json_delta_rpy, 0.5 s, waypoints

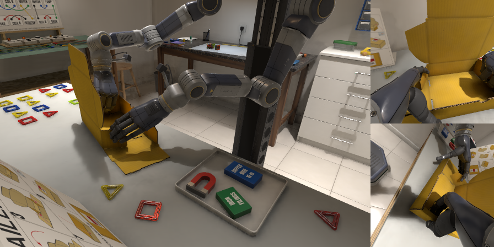R 572 -273 835, 12 -26 -96, 21 95 -23, 4, tips 14 31 124, 22 49 124, 4 50 123, -11 45 59, -21 42 51. L 598 -70 843, 5 -59 -80, -100 2 -7, 96, tips 15 30 112, 22 -121 114, 2 -126 113, -13 -125 110, -29 -119 90. Base. Camera 961 498 1209, -65 -60 -47, -69 72 3

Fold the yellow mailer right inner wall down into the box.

{"right": {"position": {"x": 0.0, "y": -1.2, "z": -5.9}, "rotation": {"roll": 1.0, "pitch": 0.0, "yaw": 0.8}, "grip": 0.03, "thumb": {"thumb_x": 0.1, "thumb_y": -1.7, "thumb_z": 0.1}, "index": {"index_x": 0.1, "index_y": 1.5, "index_z": 0.0}, "middle": {"middle_x": 0.1, "middle_y": 1.2, "middle_z": -0.1}, "ring": {"ring_x": 0.0, "ring_y": 0.3, "ring_z": -0.7}, "little": {"little_x": 0.3, "little_y": 0.1, "little_z": 0.0}}, "left": {"position": {"x": -2.1, "y": -1.9, "z": -4.0}, "rotation": {"roll": -0.1, "pitch": 0.3, "yaw": 0.1}, "thumb": {"thumb_x": -0.1, "thumb_y": 0.0, "thumb_z": 0.0}, "index": {"index_x": -11.9, "index_y": -10.4, "index_z": -8.1}, "middle": {"middle_x": 12.0, "middle_y": 21.9, "middle_z": 5.9}, "ring": {"ring_x": 0.1, "ring_y": 0.0, "ring_z": -0.1}, "little": {"little_x": -0.3, "little_y": -1.1, "little_z": -1.2}}}
